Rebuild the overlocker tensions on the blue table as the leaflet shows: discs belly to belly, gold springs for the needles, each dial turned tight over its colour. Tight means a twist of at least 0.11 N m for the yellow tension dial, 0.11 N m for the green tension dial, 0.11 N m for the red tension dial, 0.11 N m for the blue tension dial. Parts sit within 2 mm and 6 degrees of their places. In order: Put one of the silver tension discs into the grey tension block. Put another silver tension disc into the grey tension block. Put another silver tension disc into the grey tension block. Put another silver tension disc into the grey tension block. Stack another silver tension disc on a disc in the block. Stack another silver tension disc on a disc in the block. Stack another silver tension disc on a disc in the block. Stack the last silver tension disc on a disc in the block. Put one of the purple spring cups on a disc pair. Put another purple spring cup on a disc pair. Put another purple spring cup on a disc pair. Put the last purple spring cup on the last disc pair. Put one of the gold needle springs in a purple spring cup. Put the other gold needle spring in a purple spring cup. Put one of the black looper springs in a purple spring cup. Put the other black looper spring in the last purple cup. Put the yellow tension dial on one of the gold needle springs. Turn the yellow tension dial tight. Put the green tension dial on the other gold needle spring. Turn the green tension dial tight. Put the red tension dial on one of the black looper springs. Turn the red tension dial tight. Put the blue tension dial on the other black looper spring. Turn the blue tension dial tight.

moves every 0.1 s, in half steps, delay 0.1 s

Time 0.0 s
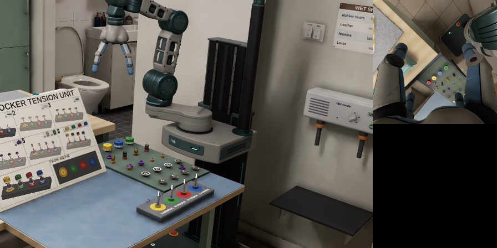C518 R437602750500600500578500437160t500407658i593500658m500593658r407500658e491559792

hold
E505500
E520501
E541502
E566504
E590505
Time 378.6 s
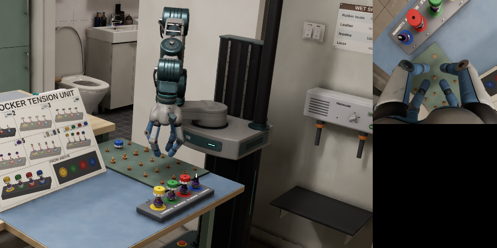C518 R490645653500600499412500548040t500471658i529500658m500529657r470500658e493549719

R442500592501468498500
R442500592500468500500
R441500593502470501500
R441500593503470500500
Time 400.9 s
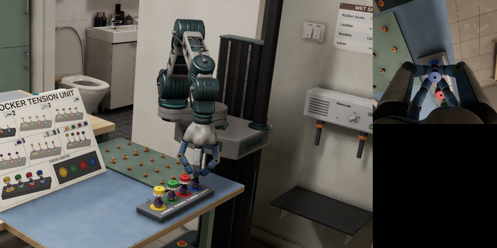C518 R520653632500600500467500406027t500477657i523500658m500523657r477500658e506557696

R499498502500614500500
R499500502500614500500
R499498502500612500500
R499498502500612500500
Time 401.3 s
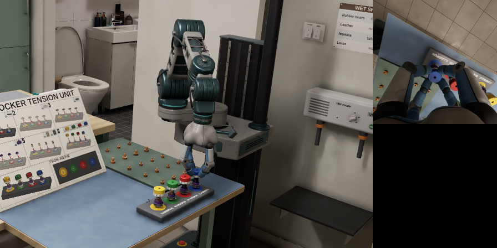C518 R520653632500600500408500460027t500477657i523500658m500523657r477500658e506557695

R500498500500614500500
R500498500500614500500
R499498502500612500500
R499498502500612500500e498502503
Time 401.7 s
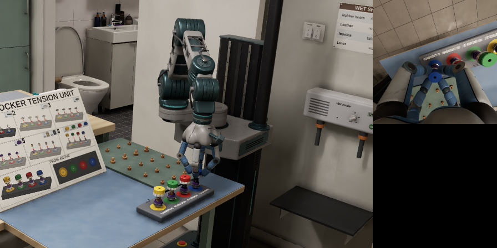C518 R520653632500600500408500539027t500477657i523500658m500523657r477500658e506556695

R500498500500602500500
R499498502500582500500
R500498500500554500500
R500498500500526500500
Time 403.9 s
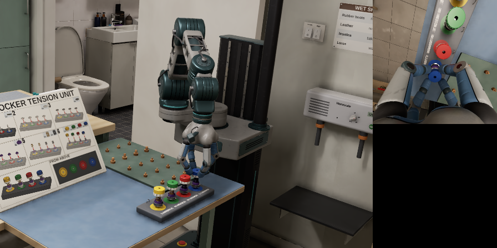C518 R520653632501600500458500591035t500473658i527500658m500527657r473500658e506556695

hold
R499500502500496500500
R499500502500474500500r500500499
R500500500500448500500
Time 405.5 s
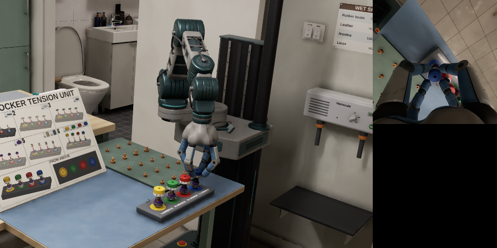C518 R520653632500600500467500405038t500472658i529500658m500528657r472500657e506557696

R501500498500386500500
R500500500500386500500e499506502
R500500500500388500500
R500500500499388502500
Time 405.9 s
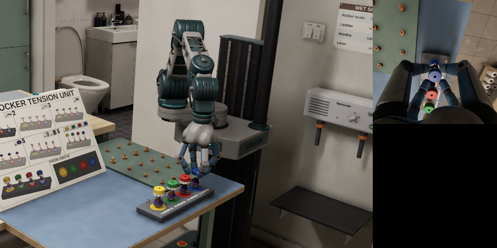C518 R520653632500600500547500412038t500472658i529500658m500528657r472500657e505558696

R500500500499388502500
R502500501500388500500
R500500500500388500500
R500500500500386500500
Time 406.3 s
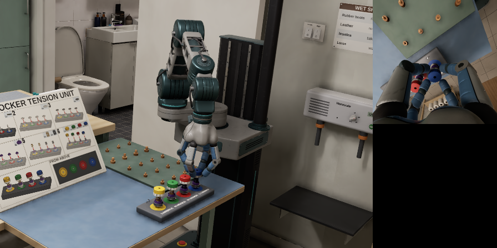C518 R520653632500600500596500473038t500472658i529500658m500528657r472500657e506557696

R500500500500386500500e499504502
R500498500500388500500
R500500500500388500500
R500500500500388500500
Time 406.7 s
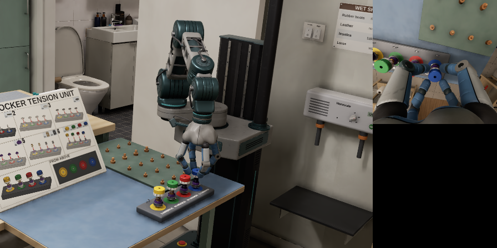C518 R520653632500600500586499552038t500472658i529500658m500528657r472500657e505558696

R500500500500388500500
R499500502498390499500
R500500500498408499500e498506503
R500500500499430502500
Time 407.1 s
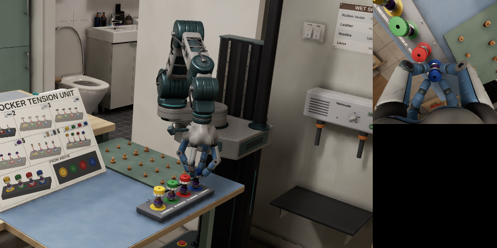C518 R520653632501600500526500596038t500472658i529500658m500528657r472500657e505558696

R500500500499460502500
hold
hold
hold
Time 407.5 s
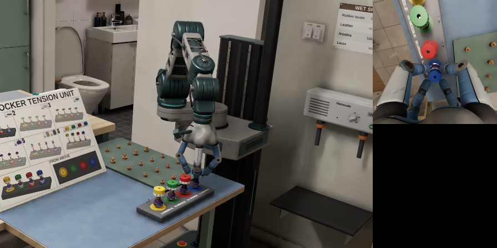C518 R520653632500600500509500600038t500472658i529500658m500528657r472500657e505559696

Rt500505500i494500500m500495500r504500500
hold
Rt500505500i494500500r504500500
Rt500506500i494500500m500495500r504500500
Rt500501500i499500500m500499500r504500501
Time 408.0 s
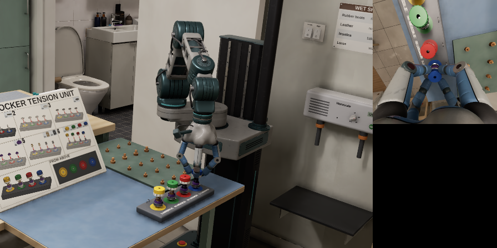C518 R520653632500600500509500600028t500477658i523500659m500524658r476500658e505559696

Rt500502499i497500499m500498499r501500500
R502502501t500505497i492500496m500493497r505500497
Rt500507497i490500495m500491496r507500496
R500502500500514500500t500505498i492500496m500493497r506500497
R500500500500536500500t500505498i491500496m500493497r506500497
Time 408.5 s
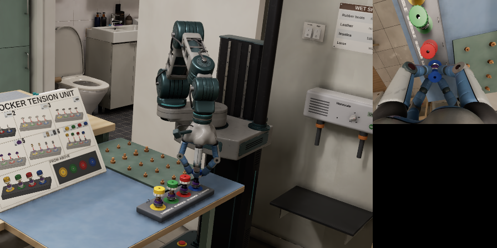C518 R520653632500600500513500599027t500478657i522500658m500523657r477500657e505559696

R500500500500566500500
R500500500500592500500t500506498m500492497r507500497
R500500500500606500500t500506497i490500496m500491496r508500497
R500500500500612500500
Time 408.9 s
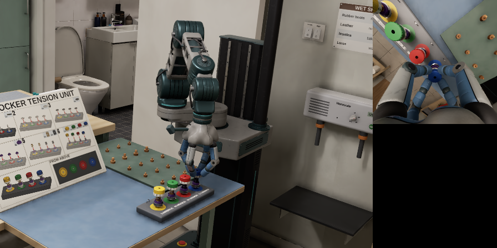C518 R520653632500600500566500575027t500478657i522500658m500523657r477500657e506558696

R500500500500614500500e499504502
R500500500500614500500
R500500500500612500500
R500500500501612498500
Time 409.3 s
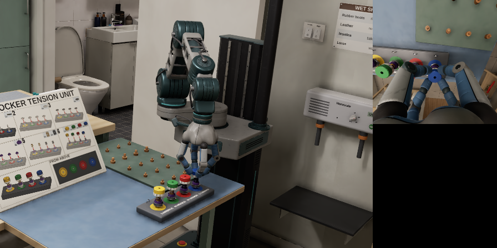C518 R520653632500600500600500503026t500478657i522500658m500523657r477500657e506558696

R500500500500612500500
R500500500500614500500
R500500500500614500500
R500498500500612500500
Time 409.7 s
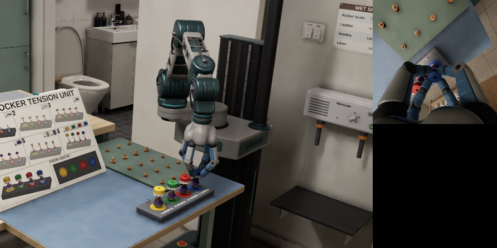C518 R520653632500600500570500429026t500478657i522500658m500523657r477500657e506557696

R500498500500612500500e499504502
R500500500500612500500
R498498499498612499500
R498500499500614500500
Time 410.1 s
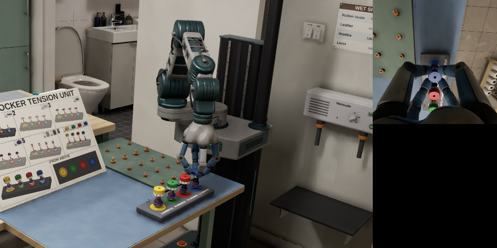C518 R521653632500600500497500400027t500478657i522500658m500523657r477500657e506557696

R498498499500614500500
R498498499500612500500
R500498500500612500500
R499498502500614500500
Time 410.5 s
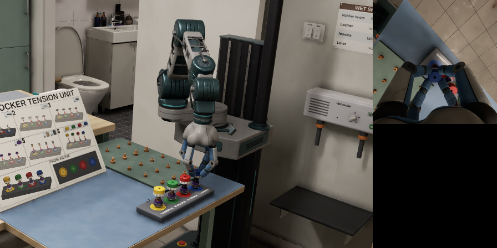C518 R521653632500600500425500433027t500478657i522500658m500523657r477500657e506557695

R499498502500614500500
R499498502500612500500e498502503
R499498502500612500500
R499498502500612500500
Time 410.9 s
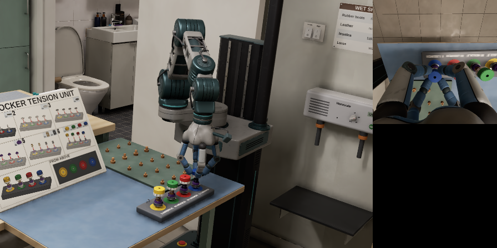C518 R520653632500600500400500509027t500478657i522500658m500523657r477500657e506557695

R499498502500614500500
R499498502500614500500
R499498502500602500500
R499498502500582500500
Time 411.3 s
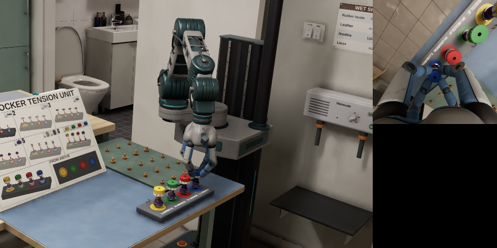C518 R520653632500600500436500577027t500478657i522500658m500523657r477500657e506556695

R499498502500554500500
R499498502500524500500
R502498501500506500500
hold
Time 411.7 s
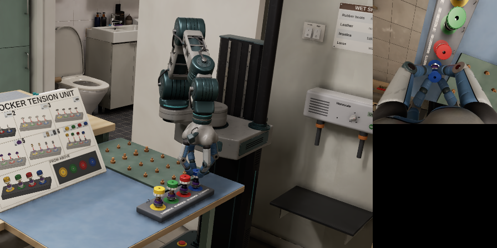C518 R520653632500600500457500590027t500478657i522500658m500523657r477500657e506555695

hold
Rt500504499i493500497m500494498r505500498
Rt500501499i498500499m500498499r502500499
Rt500499500i501500500m500501500r499500500
Rt500497500i503500500m500503500r497500500
Rt500496500i504500500m500504500r496500500
hold
Ri503500500m500502500r498500500
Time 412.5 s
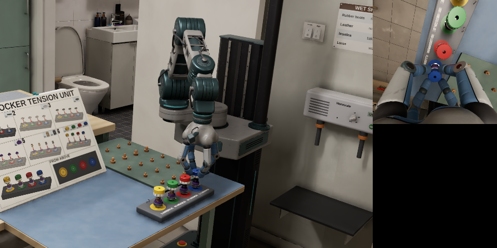C518 R521653632500600500457500590034t500474657i526500658m500527657r473500657e506555695

Rt500499500
R497500500500496500500t500499500
R498500499500476500500r499500500
R500500500500450500500m500501500
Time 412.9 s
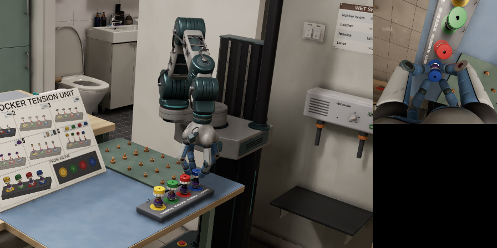C518 R520653632500600500451500587037t500472657i528500658m500528657r472500657e506555695

R500500500500420500500e498508503
R500500500500398500500
R499500502500390500500
R500500500500388500500
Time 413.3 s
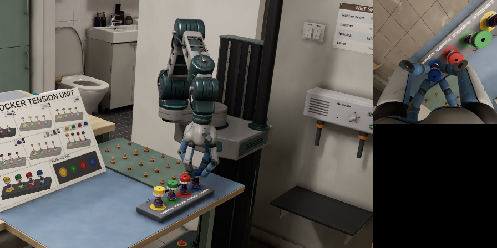C518 R520653632500600500407500538038t500472657i528500658m500529657r471500657e506556695

R500500500500388500500
R500500500500388500500
R500500500500386500500
R500500500500386500500
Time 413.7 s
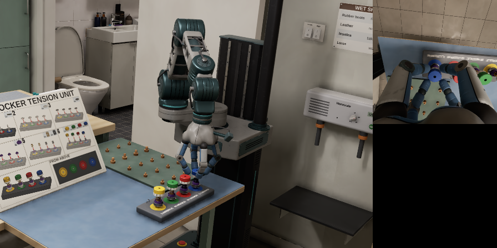C518 R520653632500600500409500459038t500472657i528500658m500529657r471500657e506556695

R500500500500388500500
R500500500500388500500e498508503
R500500500500388500500
R499500502500388500500
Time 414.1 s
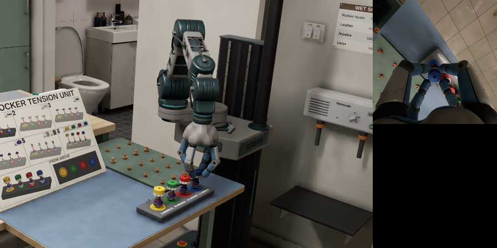C518 R520653632500600500468500405038t500472657i528500658m500529657r471500657e506557696

R500498500500388500500
R500500500500388500500
R500500500500386500500
R500500500500386500500
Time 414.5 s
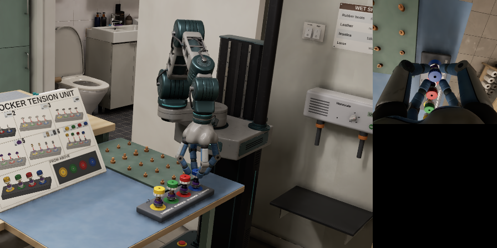C518 R520653632500600500547500412038t500472657i528500658m500529657r471500657e506557696

R500500500500388500500
R500500500500388500500
R500500500500388500500e498508503
R500500500499388502500
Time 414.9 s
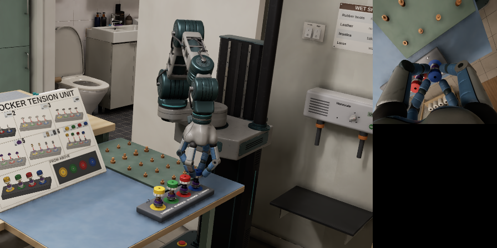C518 R520653632501600500596499473038t500472657i528500658m500529657r471500657e505558696

R500500500499388502500
R502500501500386500500
R500500500500386500500
R499498502500388500500
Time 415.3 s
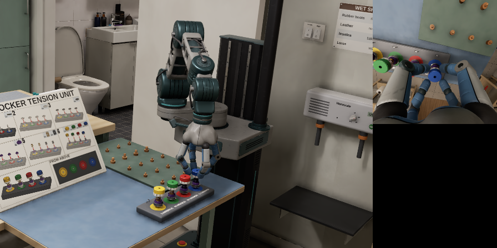C518 R520653632500600500585500552038t500472657i528500658m500529657r471500657e505558696

R500500500500388500500
R501500498500392500500
R500500500500408500500
R499500502500430500500
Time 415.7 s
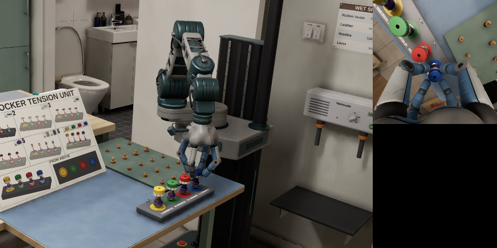C518 R520653632500600501526499596038t500472657i528500658m500529657r471500657e506558696

R500500500500460500500
R500500500
hold
hold
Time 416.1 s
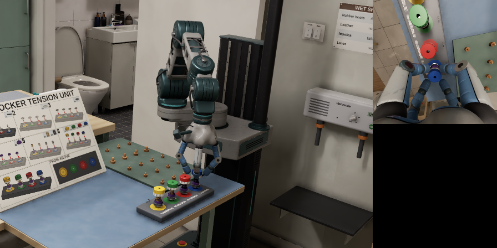C518 R520653632500600501509499600038t500472657i528500658m500529657r471500657e506558696

hold
hold
hold
R500502500
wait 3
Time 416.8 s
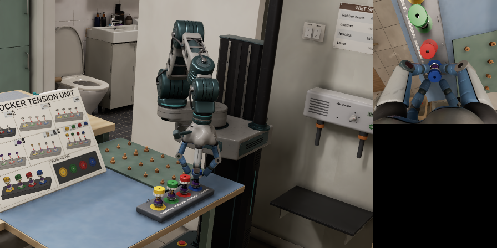C518 R520654632500600501509499600038t500472657i528500658m500529657r471500657e506558696

Rt500505500i494500499m500495500r504500500
hold
Rm500495500r504500500
Rt500505500i495500500m500495500r504500500
Rt500499500i501500500m500495500r504500500
Rt500501500i499500500m500499500r501500500
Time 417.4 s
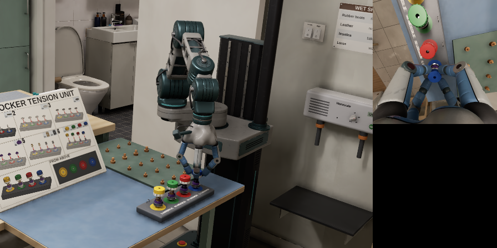C518 R520654632500600501509499600029t500476658i524500658m500523658r476500658e506558696

R500502500t500504498i494500497m500494497r505500498
Rt500506498i492500497
R500502500500514500500m500494497r506500497
R500500500500538500500e498508503
R500500500500566500500
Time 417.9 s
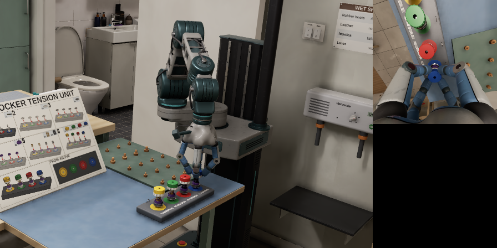C518 R520654632500600501521499598027t500477657i523500657m500523657r477500657e505559696

R500500500499590502500i493500497m500493497
R500500500500606500500t500505498i492500497m500492497r507500497
R500500500500612500500t500506497i491500496m500491496r508500497
R500500500500614500500
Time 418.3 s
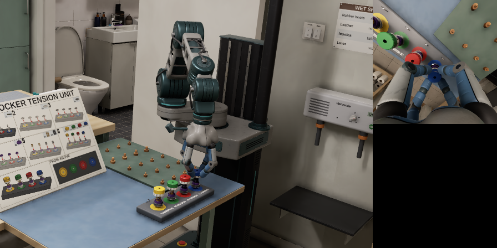C518 R520654632500600500580500560027t500477657i522500657m500523657r477500657e505558696

R500500500500614500500
R500500500500612500500
R500500500500612500500
R500500500500612500500e500504500
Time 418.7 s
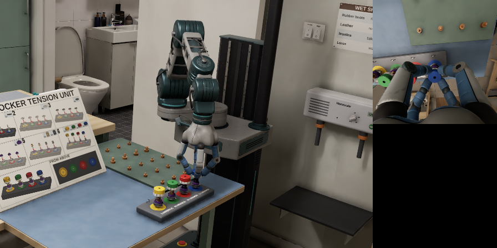C518 R520654632500600500598500483026t500477657i522500657m500523657r477500657e506558696

R498500499500614500500
R498498499500614500500
R498500499500612500500
R500500500500612500500
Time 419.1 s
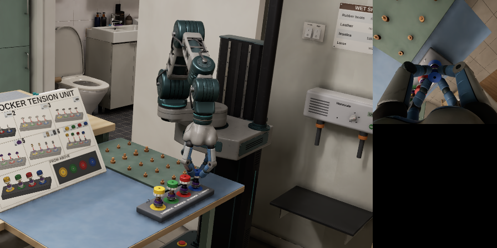C518 R521654632500600500555500416026t500477657i522500657m500523657r477500657e506558696

R500498500501614498500
R498498499501614498500
R500500500500612500500e499502502
R499500502500612500500
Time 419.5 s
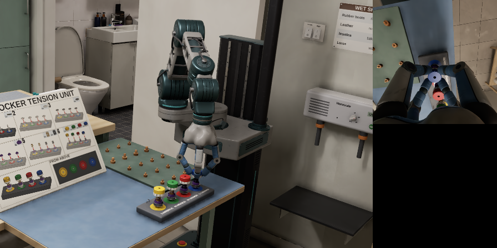C518 R521654632500600500477500403026t500477657i522500657m500523657r477500657e506557695

R499498502500612500500
R500498500500612500500
R499498502500614500500
R499498502500614500500
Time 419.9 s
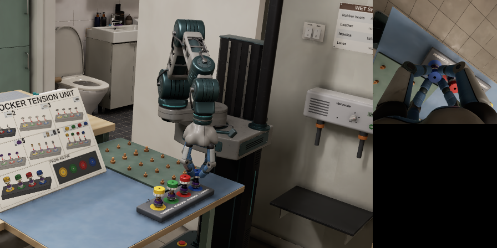C518 R520654632500600500413500450027t500477657i522500657m500523657r477500657e506557695

R500500500500612500500
R500498500500612500500e499502502
R499498502500612500500
R499498502500612500500
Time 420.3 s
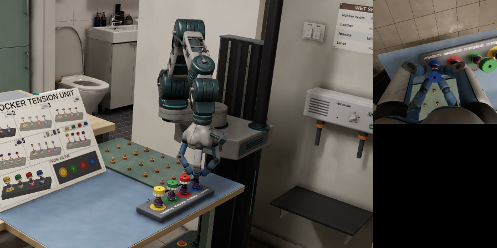C518 R520654632500600500404500529027t500477657i522500657m500523657r477500657e506557695

R500498500500614500500
R500498500500602500500
R500498500500582500500
R500498500500554500500
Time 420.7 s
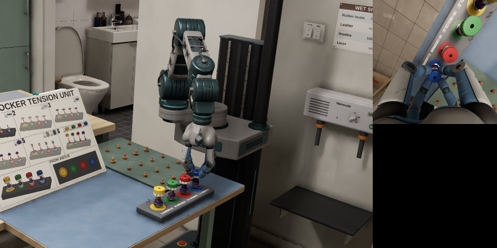C518 R520654632500600500447500585027t500477657i522500657m500523657r477500657e506556695

R500498500500526500500
hold
Rt500504499i494499498m501494498r505499498
Rm501494498
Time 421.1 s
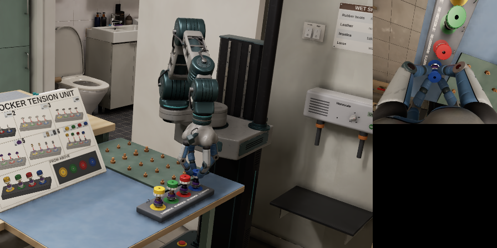C518 R520654632500600500457500590027t500477657i523500657m500523657r476500657e506556695

Rm501494498
Rm501494497
Rt500502499i497500499m500497499r503500499
Rt500500499i500500499m500499500r501500500
Rt500498500i502500500m500502500r498500500
Rt500496500i504500500m500504500r496500500
Rt500496500i504500500m500504500r496500500
hold
Ri502500500
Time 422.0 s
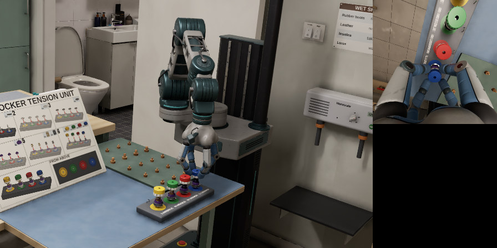C518 R520654632500600500457500590037t500472657i527500657m500528658r472500658e506556695

hold
R502500501500486500500i501500500
R500500500500462500500
R500500500500434500500
R500500500500410500500e496508505
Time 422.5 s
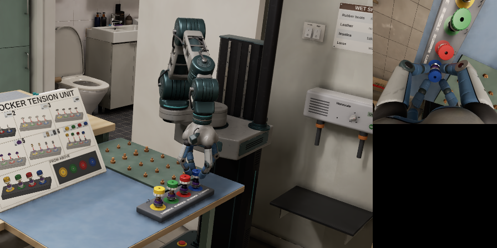C518 R520654632500600500441500581037t500472657i528500657m500528658r472500658e506556695

R500500500500394500500
R499500502498388499500
R500500500498386499500
R500500500500386500500
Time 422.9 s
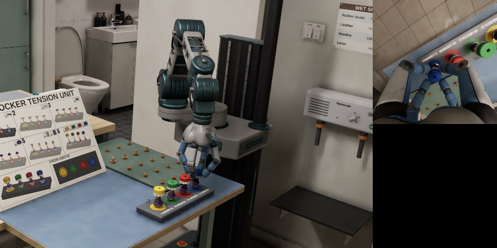C518 R520654632500600500402500519037t500472657i528500657m500528658r472500658e506557695

R500500500500388500500
R500500500500388500500
R500500500500388500500
R500500500500388500500
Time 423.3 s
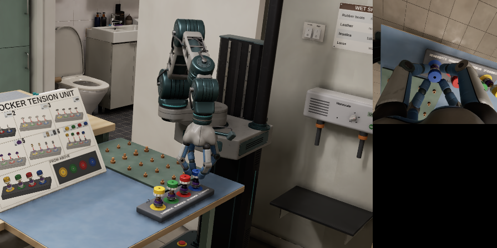C518 R520654632500600500419500441037t500472657i528500657m500528658r472500658e506557695

R500500500500388500500e498508503
R500500500500386500500
R499498502500386500500
R500500500500388500500
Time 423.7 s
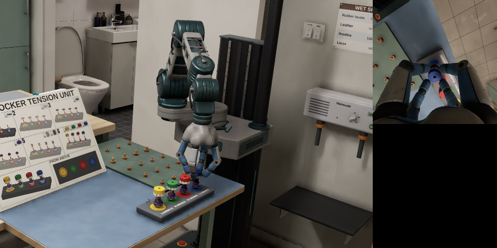C518 R520654632500600500488500401037t500472657i528500657m500528658r472500658e506558696

R500500500500388500500
R500500500500388500500
R500500500500388500500
R500500500500388500500
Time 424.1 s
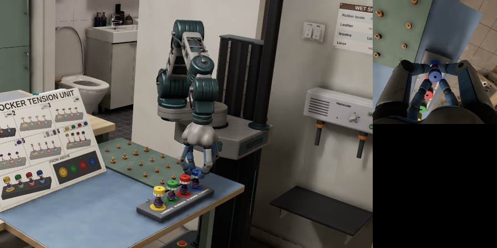C518 R520654632500600500564500423037t500472657i528500657m500528658r472500658e506558695

R500500500500388500500
R500500500499386502500e501504506
R502500501499386502500
R502500501500388500500
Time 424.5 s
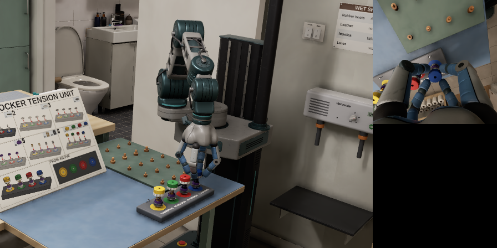C518 R520654632500600500600500494037t500472657i528500657m500528658r472500658e506558696

R500500500500388500500
R498500499500388500500
R500498500500388500500
R500498500500388500500
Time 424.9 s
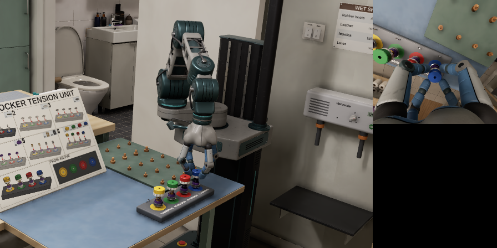C518 R520654632500600500573500568037t500472657i528500657m500528658r472500658e506558696

R500500500500398500500e498506506
R500500500498418499500
R499500502498446499500
R500500500500474500500
